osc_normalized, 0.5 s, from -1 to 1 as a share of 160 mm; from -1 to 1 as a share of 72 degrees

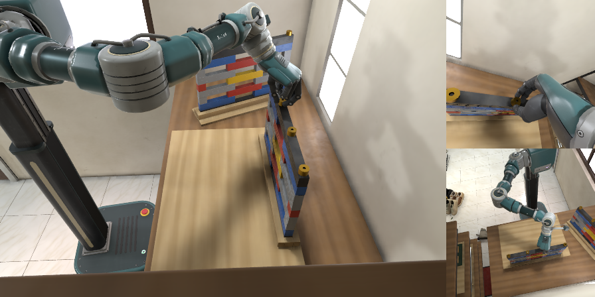R 674 -186 298, 1 0 -100, 85 -52 1, 11, tips 16 33 124, 24 62 126, 7 57 123, -10 43 56, -22 41 51. Base. Camera 417 -796 743, 11 71 -70, 99 -17 -2

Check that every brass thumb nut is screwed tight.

[0.003, 0.002, 0.033, 0.000, 0.000, 0.000, 0.80, -0.067, -0.187, 0.088, 0.026, 0.137, 0.054, 0.006, 0.046, 0.022, 0.000, 0.000, 0.000, 0.000, 0.000, 0.000, 0.000, 0.000, 0.000]
